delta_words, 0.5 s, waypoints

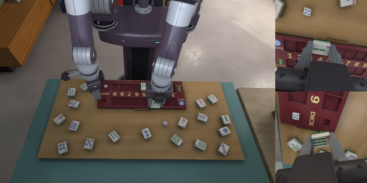R -161 622 406, -1 100 0, 39 0 -92, 39. L 93 621 359, -1 100 -1, -100 -1 2, 39. Base. Camera 710, 2 83 56, 100 -3 0

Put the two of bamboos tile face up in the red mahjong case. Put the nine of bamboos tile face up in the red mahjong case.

R right 46 down 1 away 42 cw 14 close 10 L right 36 away 69 tipaway 1 ccw 55 close 38 B500500500
